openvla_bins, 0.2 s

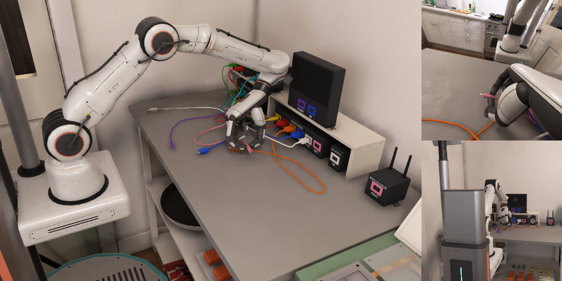R 118 31 1161, 12 99 11, -96 15 -23, 0, tips 25 52 154, 26 79 156, 9 64 89, -14 61 79, -31 59 72. Base. Camera 1504, -1 -86 -51

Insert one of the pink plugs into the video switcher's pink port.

134 114 117 131 108 113 0 129 133 126 129 123 126 128 127 130 128 128 128 128 128 130 128 128 128
